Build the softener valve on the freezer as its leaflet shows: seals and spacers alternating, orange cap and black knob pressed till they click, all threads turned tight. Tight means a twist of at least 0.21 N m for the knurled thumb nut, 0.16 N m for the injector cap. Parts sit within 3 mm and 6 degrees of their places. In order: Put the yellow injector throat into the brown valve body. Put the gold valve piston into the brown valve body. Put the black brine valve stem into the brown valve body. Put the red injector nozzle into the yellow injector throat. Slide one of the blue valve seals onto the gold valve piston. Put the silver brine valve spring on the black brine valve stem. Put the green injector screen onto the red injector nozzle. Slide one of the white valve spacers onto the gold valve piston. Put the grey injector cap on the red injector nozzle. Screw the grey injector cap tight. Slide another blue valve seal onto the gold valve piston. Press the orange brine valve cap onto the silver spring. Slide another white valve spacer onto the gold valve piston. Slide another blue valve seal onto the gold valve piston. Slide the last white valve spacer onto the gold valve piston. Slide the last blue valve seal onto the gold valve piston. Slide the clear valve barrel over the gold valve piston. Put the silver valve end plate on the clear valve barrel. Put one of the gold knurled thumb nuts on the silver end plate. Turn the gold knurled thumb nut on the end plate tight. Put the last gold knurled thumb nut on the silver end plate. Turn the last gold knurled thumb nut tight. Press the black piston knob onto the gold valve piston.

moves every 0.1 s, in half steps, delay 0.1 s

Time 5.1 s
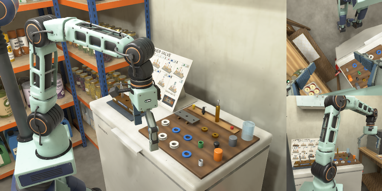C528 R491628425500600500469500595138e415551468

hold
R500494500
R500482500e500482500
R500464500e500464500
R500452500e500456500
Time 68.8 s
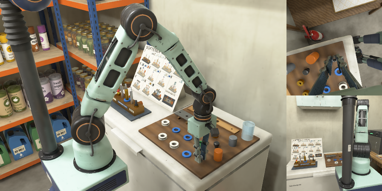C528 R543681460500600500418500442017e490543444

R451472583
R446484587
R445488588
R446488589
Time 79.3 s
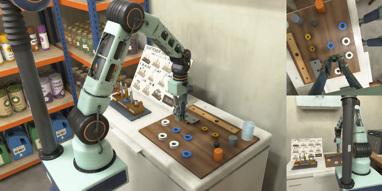C528 R529664513500600499418500442021e482542461

R432476582
R432476582
R434478578e475504531
R433478580
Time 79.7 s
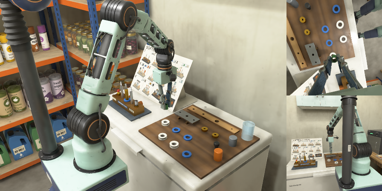C528 R514659531500600499418500442021e476542467

R432478582
R434478578
R433476580
R433476580
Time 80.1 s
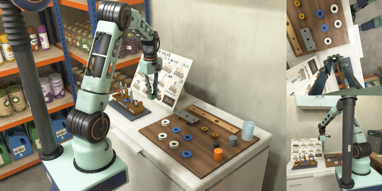C528 R499654549500600499418500442021e472544475

R432476582
R433478580
R432478582
R433478580
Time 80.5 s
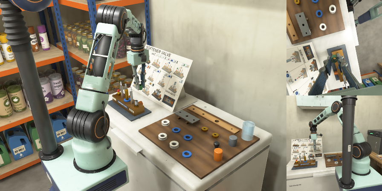C528 R484648567500600499418500442021e468549485

R433478580
R433478580
R433478580
R432482582
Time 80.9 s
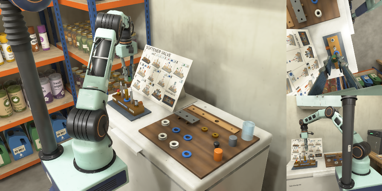C528 R470643585500600499418500442021e464558498

R434490583
R438514576
R448548563
R464576543
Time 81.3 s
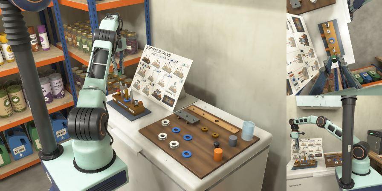C528 R456644602500600499418499442021e455575513

R485592521
R499582504
R503562500
R500536500
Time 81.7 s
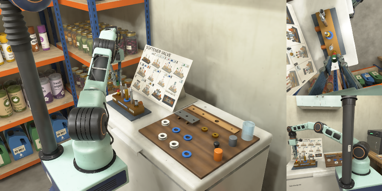C528 R452662606500600499418500442021e453586519

R500514500
hold
hold
hold
hold
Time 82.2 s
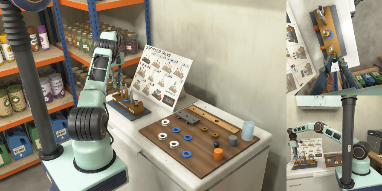C528 R452665606500600500418500442021e453586519

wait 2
R500512500499500502500
R500522500498500503500
R502520501
R500514500
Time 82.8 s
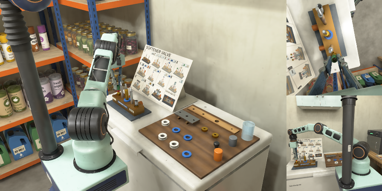C528 R452668606499600499418498442021e454588519

R500514500
R500516500
R500516500
R500514500
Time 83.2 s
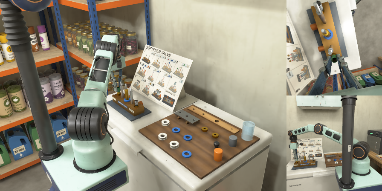C528 R452671606498600499418498442021e454589520

R500514500
R500514500
R500510500
hold
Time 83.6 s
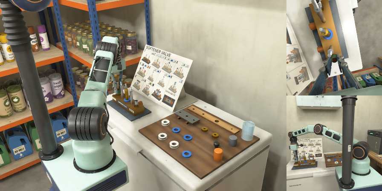C528 R452674606498600499418498442021e454590520

hold
R500502500498500499536
hold
R500502500500500500500
hold
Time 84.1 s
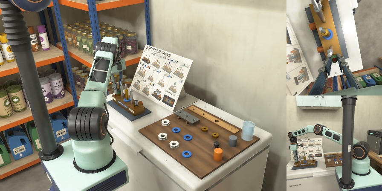C528 R452674606499600498418498442028e454591520

hold
hold
R500488500
R500468500
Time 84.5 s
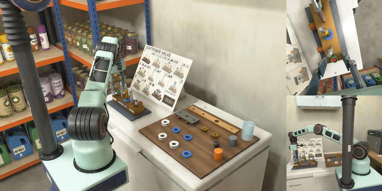C528 R452674606499600499418498442057e454590520

R499442502
R500418500
R502402497
R509396491
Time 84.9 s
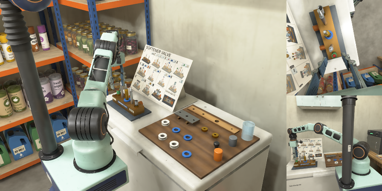C528 R452662606499600499418498442057e453587519

R523410475
R545436451
R564466430500500500500
R573494422
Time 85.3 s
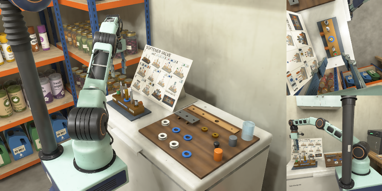C528 R458643600499600499418499442057e456576513

R571512421
R570518422
R571520421498500499500
R574520420
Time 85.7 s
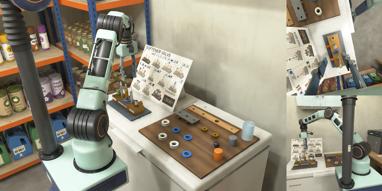C528 R473644583499600500418499442057e465558498

R573520422
R574520420
R573520422500500500500
R573520422
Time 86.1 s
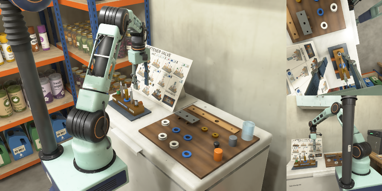C528 R489649565499600500418499442057e470550485

R573522422
R569524424
R567536427
R559556434
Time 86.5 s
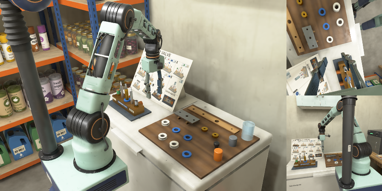C528 R505654548499600500418499442057e475545476

R545576451
R527588473500500497500
R511580488
R502562497
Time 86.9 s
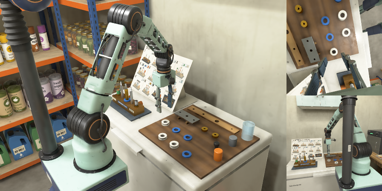C528 R515669537499600500418500442057e481548475

R500536500
hold
hold
R500498500
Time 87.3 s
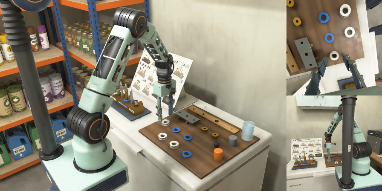C528 R515679536500600500418500442057e484551478

hold
hold
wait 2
R499518502
R499536502
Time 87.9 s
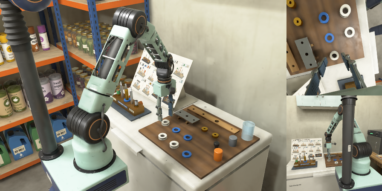C528 R515679536500600500418500442057e484551478

R499542502
R499536502
R500522500
R500506500
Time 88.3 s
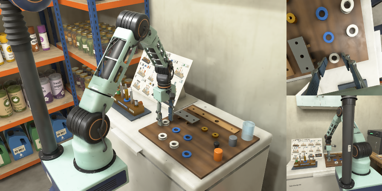C528 R515687537500600500418500442057e486555482

hold
hold
R500500500500500500460
R500500500500500500460
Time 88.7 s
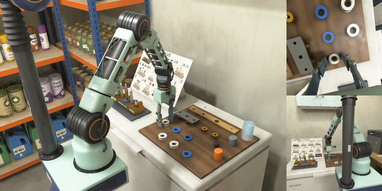C528 R515687537500600500418500442057e486555482

R500500500500500500460
R500500500500500500460
R500500500500500500490
R500500500500500500490
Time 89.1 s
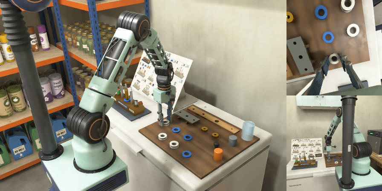C528 R515687537500600500418500442039e486555482

R500496500500500500490
R499478502
R498456503
R489430512
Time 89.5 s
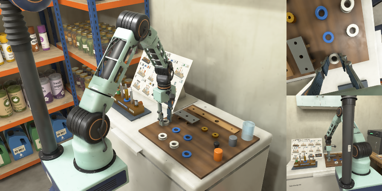C528 R515686537500600500418500442038e486554481

R479414522
R466408534
R452418547
R441430559
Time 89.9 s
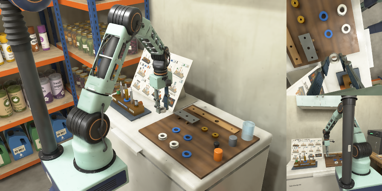C528 R511668541501600500418501442038e479548477

R435442567
R429454572e468506531
R425464574
R424468576
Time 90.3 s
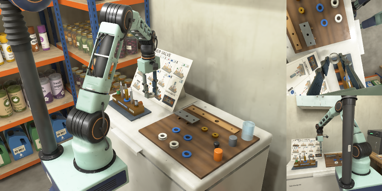C528 R497654555500600500418500442038e472547481

R424470576
R424472576
R424474576
R429482572
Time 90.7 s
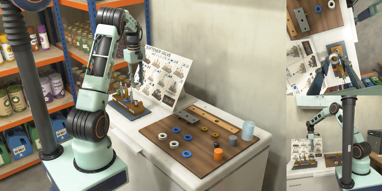C528 R480647572500600499418500442038e466552490

R435494567
R455516546
R478530521
R494522505
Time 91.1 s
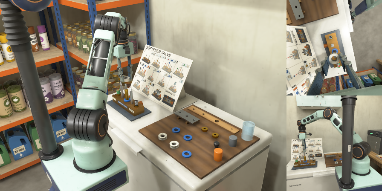C528 R466646586501600499418500442038e461560501

hold
hold
hold
hold
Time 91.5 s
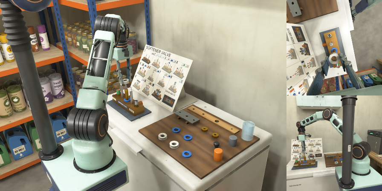C528 R466649587500600500418500442038e461561502

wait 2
R502516501
R502534501
R500544500
R500542500
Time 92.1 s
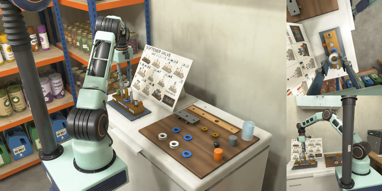C528 R466654587500600500418500442038e462562502

R500530500
R500520500
R498520499
R500526500
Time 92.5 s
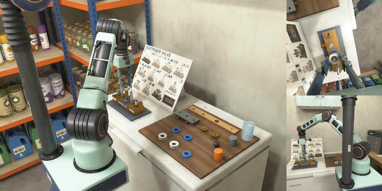C528 R466660587500600500418500442038e462564504

R500536500
R500544500
R500546500
R500544500
